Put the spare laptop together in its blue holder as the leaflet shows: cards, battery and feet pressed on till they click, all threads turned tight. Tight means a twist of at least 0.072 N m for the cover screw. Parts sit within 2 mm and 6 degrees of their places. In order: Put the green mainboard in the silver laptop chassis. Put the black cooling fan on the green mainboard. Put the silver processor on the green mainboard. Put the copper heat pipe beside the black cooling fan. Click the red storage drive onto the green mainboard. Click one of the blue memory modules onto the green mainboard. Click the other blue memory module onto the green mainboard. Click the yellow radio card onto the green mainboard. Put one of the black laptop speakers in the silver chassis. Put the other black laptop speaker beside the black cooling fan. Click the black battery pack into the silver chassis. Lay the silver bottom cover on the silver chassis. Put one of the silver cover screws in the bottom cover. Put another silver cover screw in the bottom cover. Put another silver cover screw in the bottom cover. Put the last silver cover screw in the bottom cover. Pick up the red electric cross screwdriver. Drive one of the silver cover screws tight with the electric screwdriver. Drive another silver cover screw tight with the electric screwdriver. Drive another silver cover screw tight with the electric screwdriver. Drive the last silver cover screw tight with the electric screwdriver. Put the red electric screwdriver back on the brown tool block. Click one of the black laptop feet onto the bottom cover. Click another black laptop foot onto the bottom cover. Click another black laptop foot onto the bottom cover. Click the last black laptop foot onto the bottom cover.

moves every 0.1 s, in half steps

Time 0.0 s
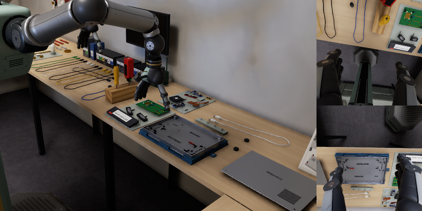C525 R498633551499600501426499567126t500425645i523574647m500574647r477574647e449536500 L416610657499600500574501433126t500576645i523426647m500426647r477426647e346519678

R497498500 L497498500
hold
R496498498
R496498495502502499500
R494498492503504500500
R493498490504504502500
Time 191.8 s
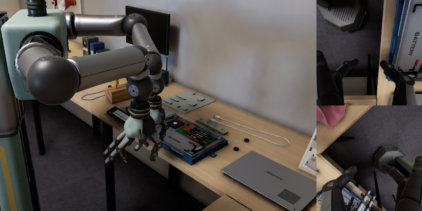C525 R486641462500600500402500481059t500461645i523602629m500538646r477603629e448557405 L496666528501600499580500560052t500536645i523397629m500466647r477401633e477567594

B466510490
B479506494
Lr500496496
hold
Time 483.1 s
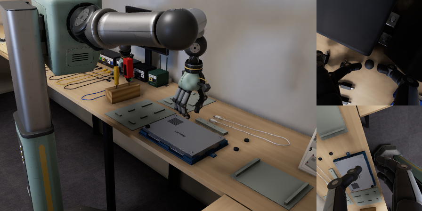C525 R531623511500600500414500449036t500472645i523526646m500526647r477526647e511538442 L451685759501597523589510455032t500526629i523398629m500476630r477398629e416575686

L494498499t500494500m500507500
Lm500505500
Lm500505500
L499496498t500498500m500505500
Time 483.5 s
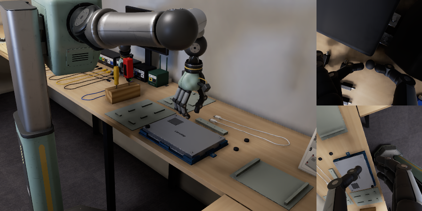C525 R531623511500600500414500449036t500472645i523526646m500526647r477526647e511538442 L450685759501597523589510455021t500521629i523398629m500481630r477398629e416575687

L499494498t500498500
L499492498t500497500
L498492497t500496500
L498490497t500500499i500500501m500502499r500501501
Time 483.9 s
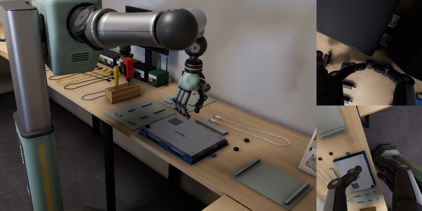C525 R531623511500600500414500449036t500472645i523526646m500526647r477526647e511538442 L451684759501597523589510455015t500518629i523398629m500485630r477398629e416574687

L496486495t500500499i500502502m500503499r500503503
L494480495t500498500i500500501m500500501r500499500
L492476493t500499500i500501501m500501500r500501501
L491474492i500499499m500499501r500499499
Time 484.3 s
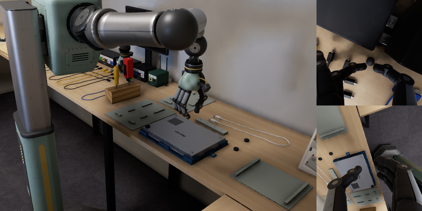C525 R531623511500600500414500449036t500472645i523526646m500526647r477526647e511538442 L450681758501597523589510455013t500517629i523398630m500487630r477398630e412570689

L493478490t500499500m500499500r500499499
L495488494i500497497
L498494497
Lt500499500
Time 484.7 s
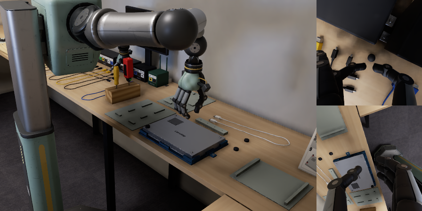C525 R531623511500600500414500449036t500472645i523526646m500526647r477526647e511538442 L449678757501597523589510455013t500517629i523400631m500486631r477399630e409567690

hold
hold
L499500498t500503500m500496500
L500504500t500507500m500493500
L501506502t500509500m500491500
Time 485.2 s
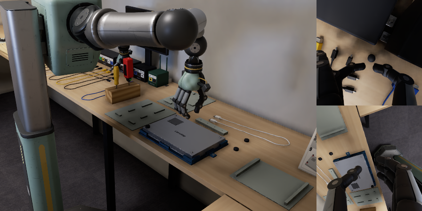C525 R531623511500600500414500449036t500472645i523526646m500526647r477526647e511538442 L449679757501597523589510455017t500518629i523400631m500483631r477398630e410568690

L502508503m500493500
L502510503t500505500
L501508504
L501508504
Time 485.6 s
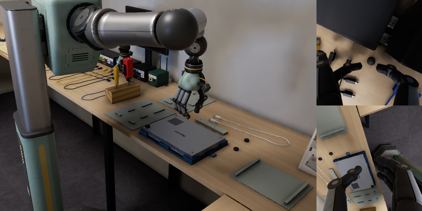C525 R531623511500600500414500449036t500472645i523526646m500526647r477526647e511538442 L450681759501597523589510455031t500525628i523400631m500476631r477398630e413571688

L501508502
L499510498
L499508498
L499508498
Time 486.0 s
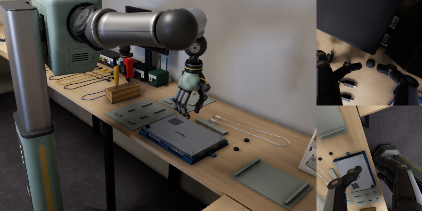C525 R531623511500600500414500449036t500472645i523526646m500526647r477526647e511538442 L450684759501597523589510455032t500526629i523400631m500476631r477398630e415573687

L499508498
L498506497
L498502497
L499500498
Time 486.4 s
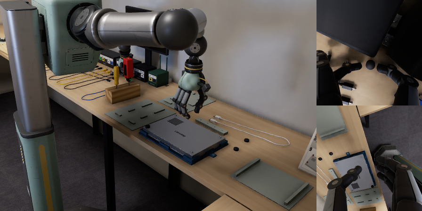C525 R531623511500600500414500449036t500472645i523526646m500526647r477526647e511538442 L450685759501597523589510455032t500526629i523400631m500476631r477398630e416575686

hold
hold
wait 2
Lt500495500i500498498m500504500r500499499
Lt500494500m500505500
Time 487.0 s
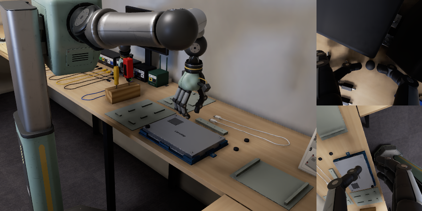C525 R531623511500600500414500449036t500472645i523526646m500526647r477526647e511538442 L450686759501597523589510455031t500525629i523400631m500477631r477399630e417575686

Lm500505500
Lt500496500m500505500
Lm500505500
Lt500498500m500505500
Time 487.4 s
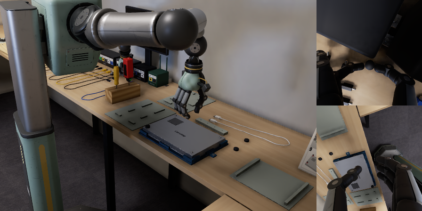C525 R531623511500600500414500449036t500472645i523526646m500526647r477526647e511538442 L450686759501597523589510455019t500520629i523400632m500483631r477399631e417575686

Lt500497500m500503500
Lt500497500m500501500
Lt500500499i500498498m500502499r500499499
Li500499499r500501500
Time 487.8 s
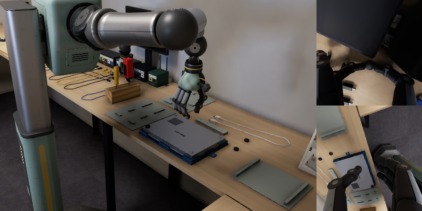C525 R531623511500600500414500449036t500472645i523526646m500526647r477526647e511538442 L450685759501597523589510455016t500518629i523400632m500484631r477399631e417575686

Li500501500r500501501
Lt500499500m500503499r500501501
Lt500499500
L498496497i500498498
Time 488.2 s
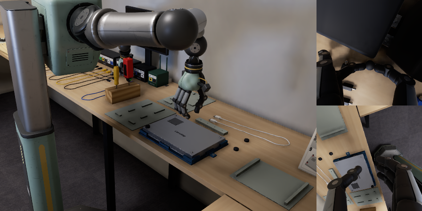C525 R531623511500600500414500449036t500472645i523526646m500526647r477526647e511538442 L450685759501597523589510455016t500519629i523405636m500485630r477402633e417575686

L498494497
L497492500
L497490500t500498499
L498488497
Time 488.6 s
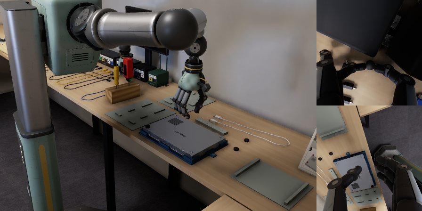C525 R531623511500600500414500449036t500472645i523526646m500526647r477526647e511538442 L450684759501597523589510455016t500519629i523406637m500486630r477401633e416574687

L495482494
L492476493
L491474492
L491476492
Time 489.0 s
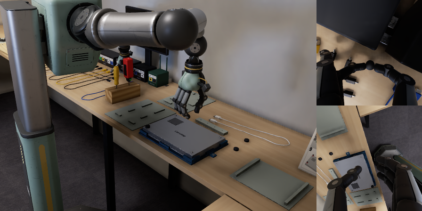C525 R531623511500600500414500449036t500472645i523526646m500526647r477526647e511538442 L449680758501597523589510455016t500519629i523406637m500486631r477401633e411569689

L492484493
L496492495
hold
hold
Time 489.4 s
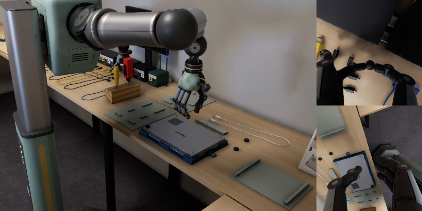C525 R531623511500600500414500449036t500472645i523526646m500526647r477526647e511538442 L448678758501597523589510455016t500519629i523406637m500486631r477401633e409567690

hold
hold
L494486495
L490474490
L486458485
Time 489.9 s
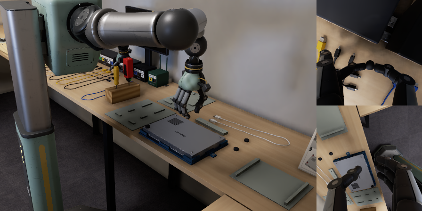C525 R531623511500600500414500449036t500472645i523526646m500526647r477526647e511538442 L448676757501597523589510455016t500519629i523406637m500486631r477401633e406565691

L486446481
L494438465
L506436448
L520440433
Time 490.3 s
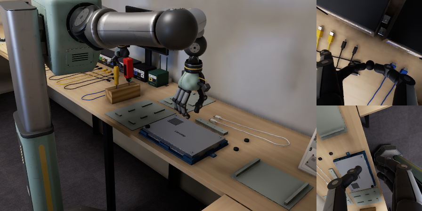C525 R531623511500600500414500449036t500472645i523526646m500526647r477526647e511538442 L447664750501597523589510455016t500519629i523406637m500486631r477401633e395556693

L531442422
L539444419
L541444417
L539444416e512472499
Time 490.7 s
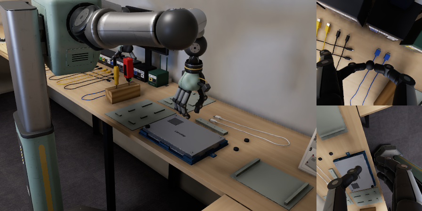C525 R531623511500600500414500449036t500472645i523526646m500526647r477526647e511538442 L455651732501597523589510455016t500519629i523406637m500486631r477401633e391551693

L538444417
L539442416
L539442416
L538444417e532468496
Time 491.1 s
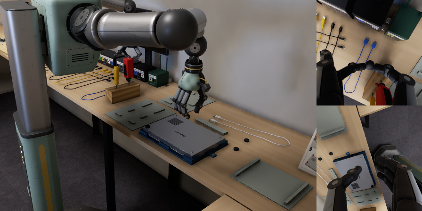C525 R531623511500600500414500449036t500472645i523526646m500526647r477526647e511538442 L464639714501597524589510455016t500519629i523406637m500486631r477401633e394545693

L538446417497500500500e540456493
L539444416e549446489
L538444417e552440483
L538444417e556436478
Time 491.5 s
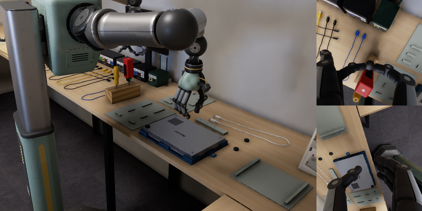C525 R531623511500600500414500449036t500472645i523526646m500526647r477526647e511538442 L472627697501597523589509455016t500519629i523406637m500486631r477401633e403534690

L539444416e560430470
L540446413e561424462
L540454413e561438462
L543478413499500498500e567468465
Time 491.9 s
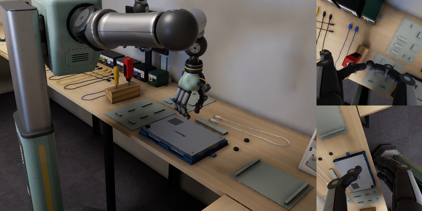C525 R531623510500600500414500449036t500472645i523526646m500526647r477526647e511538442 L481616678501597523589510455016t500519629i523406637m500486631r477401633e416519683

L545508414e576480461
L545536417e585490457
L544552422e587512460
L542562426e584528462
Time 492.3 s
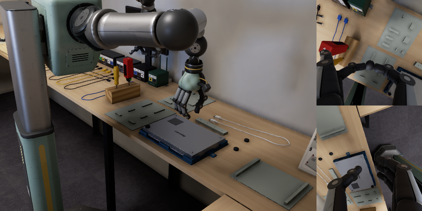C525 R531623510500600500414500449036t500472645i523526646m500526647r477526647e511538442 L491622660501597523589509455016t500519629i523406637m500486631r477401633e433517674

L542564429
L542562426
L541562427
L541562427
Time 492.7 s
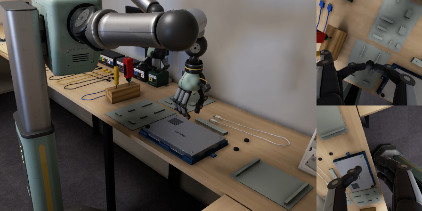C525 R531623510500600500414500449036t500472645i523526646m500526647r477526647e511538442 L501636644501597523589509455016t500519629i523406637m500486631r477401633e451526665

L542562429e566560451
L542562429e561562447
L540562430e558556437
L541564427
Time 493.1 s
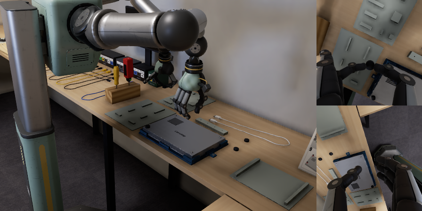C525 R531623510500600500414500449036t500472645i523526646m500526647r477526647e511538442 L511651628501597523589509455016t500519629i523406637m500486631r477401633e465538652

L539560429
L541562427
L540558433
L531548445
